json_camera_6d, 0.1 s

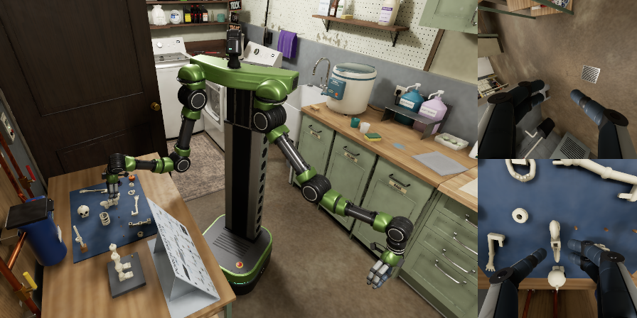R -683 187 1462, -22 89 40, 61 44 -65, 32, tips 0 -25 145, 12 24 146, -12 24 146. L 522 474 1042, -47 88 7, 72 34 61, 40, tips 0 29 146, 12 -28 147, -12 -28 147. Base. Camera 1069, 2 -83 -55
{"right": {"position": [-0.683, 0.187, 1.462], "rotation": [0.759, -0.106, 0.642, 0.614, 0.445, -0.652], "gripper": 0.032, "thumb": [0.000, -0.025, 0.145], "index": [0.012, 0.024, 0.146], "middle": [-0.012, 0.024, 0.146]}, "left": {"position": [0.522, 0.474, 1.042], "rotation": [-0.514, -0.338, 0.789, 0.716, 0.337, 0.611], "gripper": 0.040, "thumb": [0.000, 0.029, 0.146], "index": [0.012, -0.028, 0.147], "middle": [-0.012, -0.028, 0.147]}, "base": [0.000, 0.000, 0.000]}

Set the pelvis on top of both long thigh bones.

{"right": {"position": [-0.688, 0.189, 1.466], "rotation": [0.769, -0.095, 0.632, 0.598, 0.454, -0.660], "gripper": 0.032, "thumb": [0.000, -0.025, 0.146], "index": [0.012, 0.024, 0.146], "middle": [-0.012, 0.024, 0.146]}, "left": {"position": [0.523, 0.474, 1.042], "rotation": [-0.514, -0.338, 0.789, 0.716, 0.337, 0.611], "gripper": 0.040, "thumb": [0.000, 0.028, 0.146], "index": [0.012, -0.028, 0.147], "middle": [-0.012, -0.027, 0.147]}, "base": [0.000, 0.000, 0.000]}
